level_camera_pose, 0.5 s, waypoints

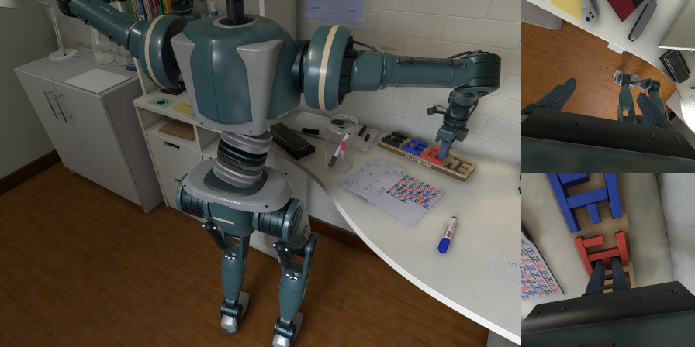R 585 716 944, 1 100 -1, 72 0 70, 14. L -269 402 1189, 0 100 0, 92 0 -38, 110. Base. Camera 756, -3 63 78, 100 5 0
R646679486501600499572500570014 L433600547500600500592500462110 B500500500

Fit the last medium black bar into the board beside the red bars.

R641674491499600502578500563054 B501500500
